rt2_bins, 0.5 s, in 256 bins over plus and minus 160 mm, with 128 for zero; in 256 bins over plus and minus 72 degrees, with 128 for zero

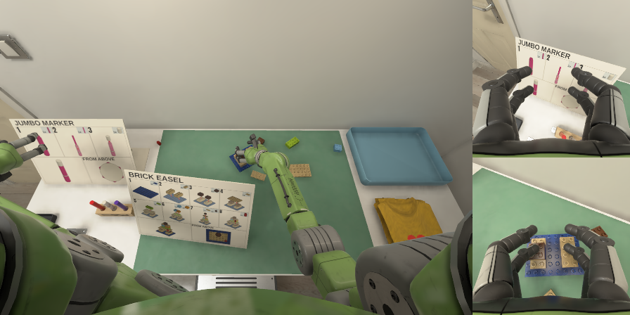R 603 -37 70, 65 38 -65, 50 -87 -1, 42, tips 18 -29 147, 18 29 147, -18 29 147, -18 -29 145. L 432 622 357, 77 28 -57, 34 -94 0, 62, tips 18 39 147, 18 -39 147, -18 -39 147, -18 39 147. Base. Head 0 60. Camera 93 2 873, 50 0 -86, 0 -100 0

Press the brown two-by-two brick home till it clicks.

0 131 129 143 128 128 128 169 128 128 128 128 128 128 128 128 128 128 127 129 129 128 128 128 128 128 130 128 128 128 128 128 128 128 128 128 128 128 128 128 128 128 128 128
